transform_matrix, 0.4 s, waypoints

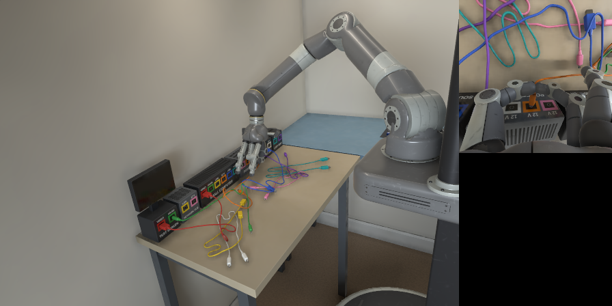R 635 -40 44, -3 20 -98, -14 97 21, 0, tips 0 -11 157, 30 95 176, 0 6 160, -30 100 174. Base. Camera -143 940 653, 63 -67 -40, -76 -64 -13
matrix: -0.989 -0.141 -0.031 0.635 -0.145 0.968 0.203 -0.040 0.002 0.206 -0.979 0.044; gripper: 0.000; thumb: 0.000 -0.011 0.157; index: 0.030 0.095 0.176; middle: 0.000 0.006 0.160; ring: -0.030 0.100 0.174
base: 0.000 0.000 0.000

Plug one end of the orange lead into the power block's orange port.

matrix: -0.989 -0.144 -0.030 0.645 -0.147 0.968 0.203 -0.040 0.000 0.205 -0.979 0.045; thumb: 0.000 0.003 0.149; index: 0.030 0.094 0.176; middle: 0.000 -0.016 0.144; ring: -0.030 0.097 0.176
